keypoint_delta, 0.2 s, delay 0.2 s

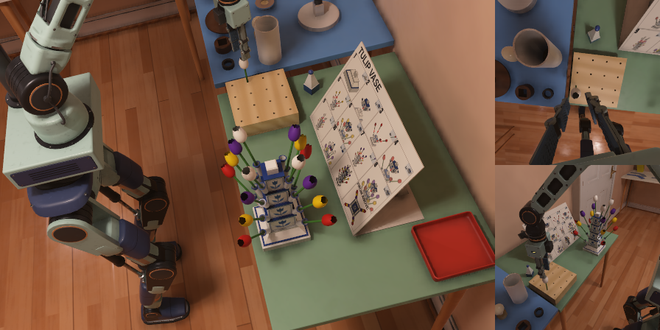R -159 1064 1137, 1 100 0, 55 0 -83, 38. Base. Camera 1212, -11 82 56, 99 13 0

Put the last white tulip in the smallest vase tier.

R500506503500499502500501503
